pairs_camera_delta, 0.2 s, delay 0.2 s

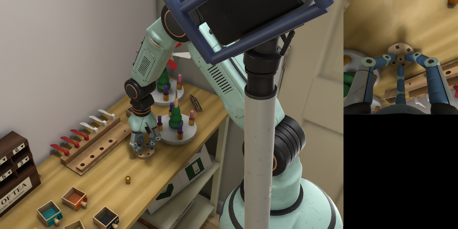R -98 103 1399, 0 76 65, -99 -9 11, 30, tips 0 -23 147, 20 11 146, -20 12 147. Base. Camera 1815, 1 -76 -65

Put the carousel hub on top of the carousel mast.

position x=+0 y=+10 z=+8 grip=-16 thumb thumb_x=+0 thumb_y=+10 thumb_z=+0 index index_x=-6 index_y=-3 index_z=+0 middle middle_x=+8 middle_y=-5 middle_z=+0 | base forward=+0 left=+0 turn_left=+0.0
